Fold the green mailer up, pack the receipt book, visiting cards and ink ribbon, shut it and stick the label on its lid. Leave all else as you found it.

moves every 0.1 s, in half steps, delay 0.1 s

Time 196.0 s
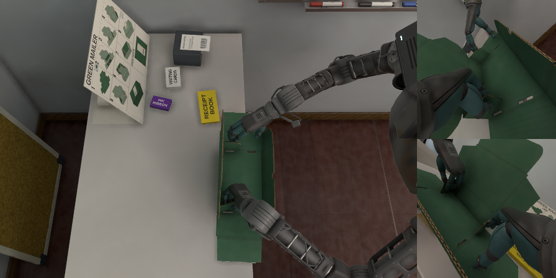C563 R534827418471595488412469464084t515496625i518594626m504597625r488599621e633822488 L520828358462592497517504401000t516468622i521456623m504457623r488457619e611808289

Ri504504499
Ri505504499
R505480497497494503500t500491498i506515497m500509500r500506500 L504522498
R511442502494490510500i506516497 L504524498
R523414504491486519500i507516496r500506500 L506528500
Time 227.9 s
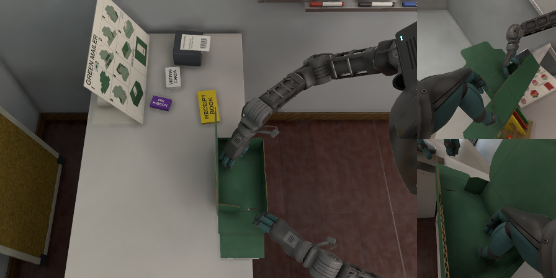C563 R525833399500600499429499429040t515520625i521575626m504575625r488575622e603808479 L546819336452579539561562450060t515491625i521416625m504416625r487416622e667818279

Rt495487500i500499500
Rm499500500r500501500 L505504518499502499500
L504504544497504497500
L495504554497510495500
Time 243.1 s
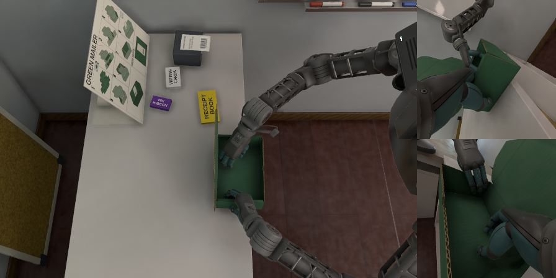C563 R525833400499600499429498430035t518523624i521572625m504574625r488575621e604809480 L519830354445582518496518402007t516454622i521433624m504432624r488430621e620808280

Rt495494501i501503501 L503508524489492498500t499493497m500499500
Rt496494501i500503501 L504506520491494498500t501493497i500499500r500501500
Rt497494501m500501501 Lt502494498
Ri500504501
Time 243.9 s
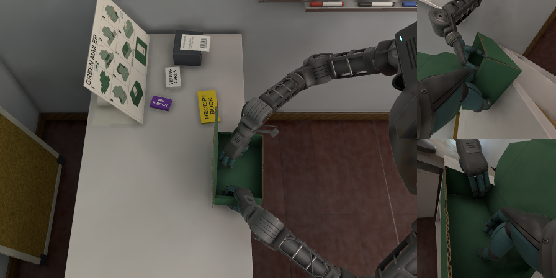C563 R525833400499600499429499429040t513519624i522574626m504574625r488575621e603809480 L519830357445583507502509400011t514457623i521431624m504430624r488431621e617807282

L506506505500502500500t504478490i500510498m500505499r500503499
Rt502497501 L503506505t507466480i499518495m500509497r500505499
Rt503497501i500504500 L503506508500504500500t507464477i499517494m500509497r500506499
Ri500505500 L502506510501504499500t507465477i499516494m500509497
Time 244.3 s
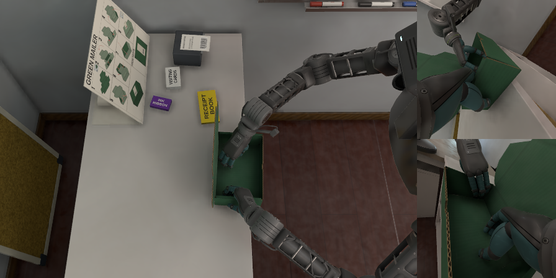C563 R525833400499600499429499429040t512518625i521573626m504575625r488575621e603809480 L519830357445583507501509400005t514454622i521435624m504433624r487431621e617807282

Rt504497501 L502506510501504499500r501506498
Rt505497500 Lr501507498
L502504510503504500500
Rt506498500m500499500 L501504511506504500500r500506499
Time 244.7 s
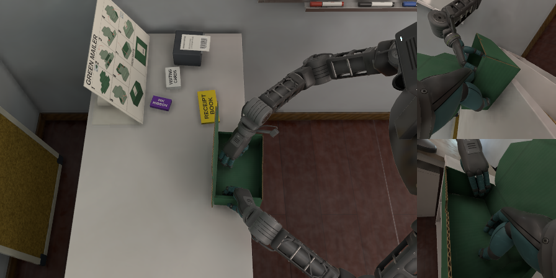C563 R525833400500600500429500429041t512519624i521574625m504575625r488575621e603808480 L518830357445583508499509400004t514453622i520436623m504434624r488432621e616807282

Rt506498501 L499502510508506500500
L501502511511506499500
Rt506499501 L502502510
Rt506499501
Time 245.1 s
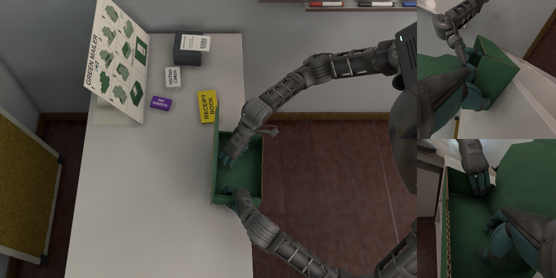C563 R525833400499600500429499429041t513518624i521575625m504574625r488575621e603808480 L517830358446583514495513401004t513453622i520436623m504434624r487432622e616807283

hold
Rt507500501
hold
L505506507500500500500
Rt508500501m500501501 L503516505497500500500
Rt508501501i500503501 L502528504496500499500
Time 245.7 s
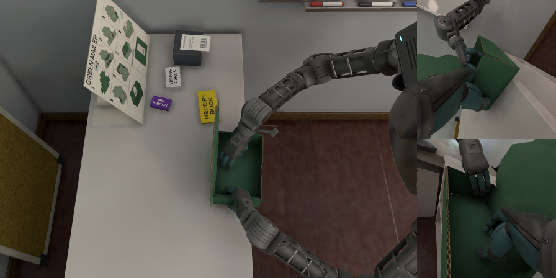C563 R525833400499600500430500429041t514518624i521575625m504574625r488575621e603808480 L517830357445583515494514401003t513453622i520436623m504433624r487432622e616808283

L502538504496500499500
L502548504
Rm500501500 L503554505496498496500
Rt509501500 L503556505
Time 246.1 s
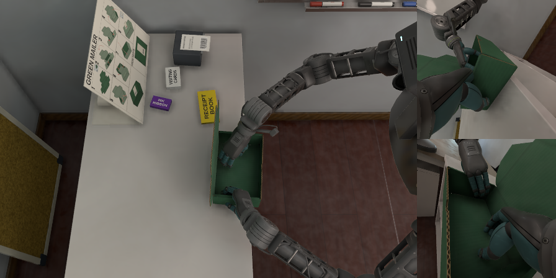C563 R525833400499600500430499429041t514518625i521574626m504574626r488575621e603808480 L517831357444582514494513401003t512452621i519435623m504433624r487431622e616808283

Rt509502500i501503501
Rm500501500
L503554505
Rt509503500
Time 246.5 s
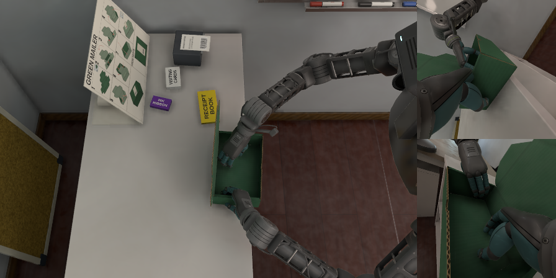C563 R524833400499600500430499429042t514517625i521574626m504575625r488575621e603808480 L517832357445582514495513401003t511452621i519435623m504433624r487431622e616808283

Rt509504500i500504500
Rm500499500
hold
Rt509505500
R514530502t509503500i500506500m500501500r500502500 L504548504
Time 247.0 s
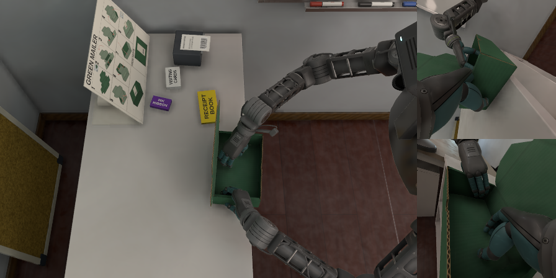C563 R524833400499600500430499429042t515518624i521574625m504575625r488575621e603808480 L517832357445582514495513401003t511452621i519435623m504433624r487431622e616808283

R514518502i500507501 L504532504
R511504502m500502500 L502514504
R496500504t507501500i500506501m500501500 L486508501496496499500
R473498506t497499500 L469506499496494499500
R454498507t493498500i500503500 L453506493497492500500
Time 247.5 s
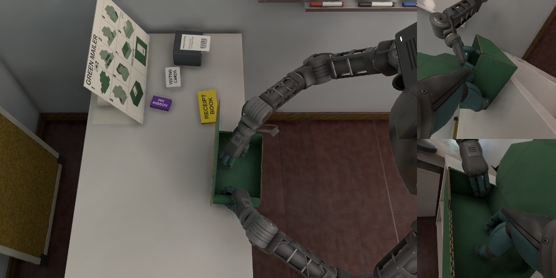C563 R525833401500600500429500429042t523520624i521578626m504577625r488577621e603808480 L517832357446583512495512401003t511452621i520435623m504433624r487431622e615808283

R447498506t493497500m500499500 L447506487499490499500
R447498506t496498500i500498500 L448506486499490499500
R452500506t498499500i500496500 L454508488500492500500t508468479i501519493m500510496
R463510505 L467508492499494501500
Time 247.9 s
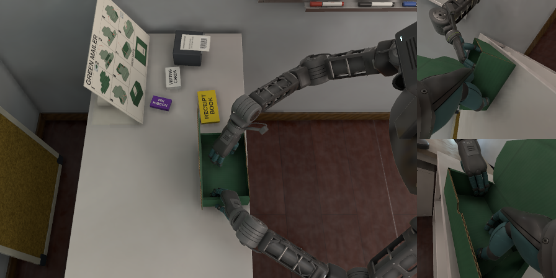C563 R515833402500600500429500429046t516518625i521581626m504576625r488577621e598805476 L507831355446583509501511401003t512451621i520433624m504432624r487432622e610806287

R478518504i500497499 L478508494
R493518502
L498508496500498500500
L498508496
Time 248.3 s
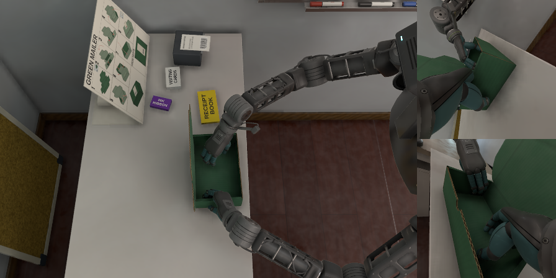C563 R510833402500600499430499429044t516517624i521576625m504576625r488577621e596803473 L502831355445583507503511401003t513451621i521433624m504432624r487431622e607805290

Rt498501500
Rm500501501
R503518503i500501501 L498506496t503483491i499510497m500505498r500504499
R503522503 Lt500499500i500501500m500501500r500501500
R503526503t497501500 L498504496t500502500i500498500m500498500r500498500
R504530504 Lt500504500i501496500m500496500r500496500
R504532504t497502500m500503501 L498502496t500519501i500489500m500489500r500490500
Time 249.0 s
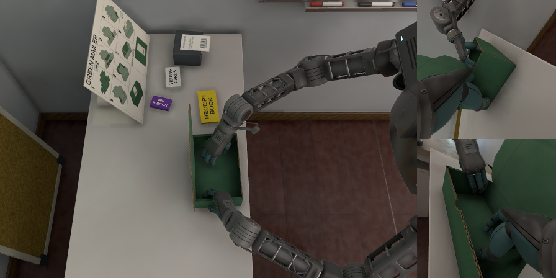C563 R510833402500600499429499429044t516516624i521575625m504575625r488577621e596803473 L502831355445583508503511401007t512453621i521432624m504431624r487430622e607805290

Lt501536503i500475501m500477501r500480499
Rt496504499i499503500 Lt502531503i499473500m500484501r500486499
Ri499504500 Lt502520501i500485500m500495500r500496500
Rm500504501 Li500499500m500505500
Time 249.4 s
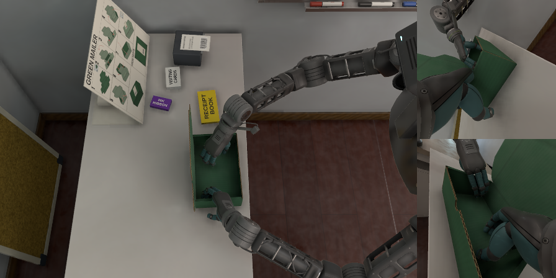C563 R509833402500600499429499429044t516515624i521574625m504575625r488577621e596803473 L502831354445583507504511401059t514483624i521408625m504411625r487412621e607805290

Rt496505500i499505501m500504501 L503500500i500504501
Rt495506500 L503498500500498497500r500501500
Rm500505501 L504494501500494494500i500502500
Rt497505500i500501500m500502500 L506490503501492493500t500501500i500505500
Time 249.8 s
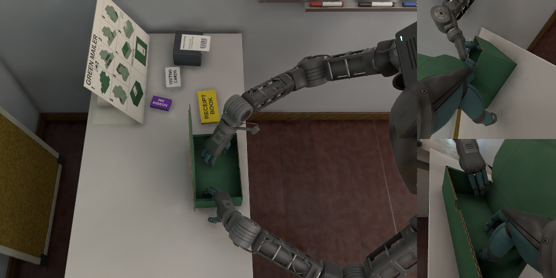C563 R509833402500600499429499429046t516515624i520577625m504576625r488577621e596804473 L502831354445584507504511401064t515490624i521407626m504416625r487415622e607805290

Rt499509500i500496500m500498500 L510484504502494491500i500507500
Rt500514498i500492499m500496499 L514472505505500488500i500507500
Rt500521496i500488498m500494499 L519454503510504485500
L521438503513504482500
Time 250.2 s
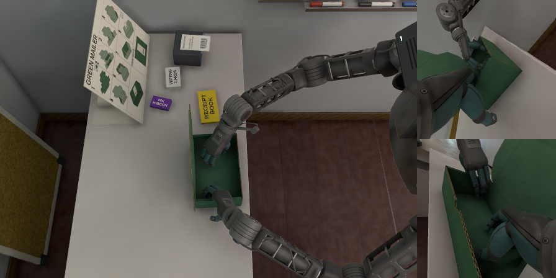C563 R509833402500600499429499429046t516515625i521577625m504575625r488577621e596803473 L504828355450587506508512401061t515491624i521414626m504416625r487415622e606804289

Rt500512498i500492499m500499500 L523426502514504478500
Rt499486503i500503501m500505501 L520432496517500478500
Rm500507502 L513452485522492482500
Rt499483503i500504502m500507502 L507476471525482487500
